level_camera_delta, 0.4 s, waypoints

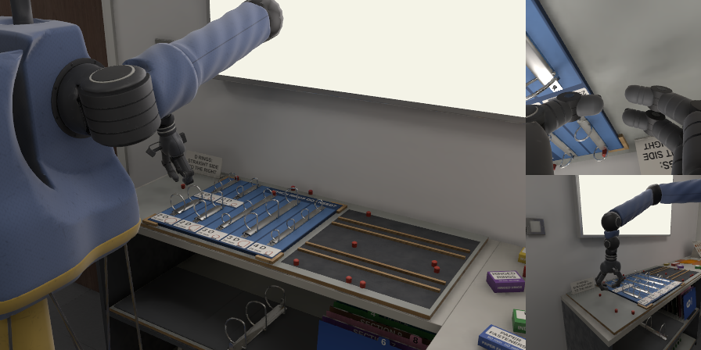R -265 755 1888, 21 97 14, -53 -1 85, 22, tips 0 -23 159, 15 22 160, -15 22 160. Base. Camera 1599, 0 36 93, 100 1 0

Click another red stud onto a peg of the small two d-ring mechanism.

R361522433501509497501t500500500i500500501m500500500 B500500500
